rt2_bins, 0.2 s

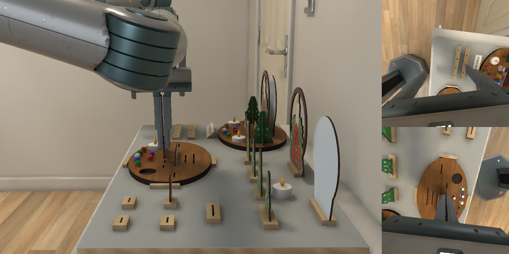R 563 -156 72, 0 0 -100, -91 42 0, 2. L 649 122 136, 0 0 -100, 98 -17 0, 128. Camera 247 -1041 343, 39 89 -24, 92 -40 -2

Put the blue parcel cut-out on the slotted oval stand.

0 128 128 123 128 128 128 254 128 128 128 128 128 128 1
